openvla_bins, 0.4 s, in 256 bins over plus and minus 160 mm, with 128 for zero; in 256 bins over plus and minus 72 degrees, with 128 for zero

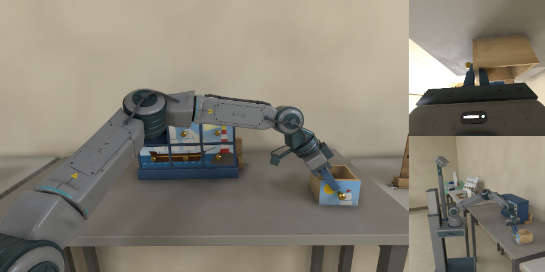R 347 130 702, 62 77 16, 14 -31 94, 9. Base. Camera 416, -5 -95 -30

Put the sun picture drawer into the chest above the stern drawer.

125 123 126 128 128 128 1 128 128 128
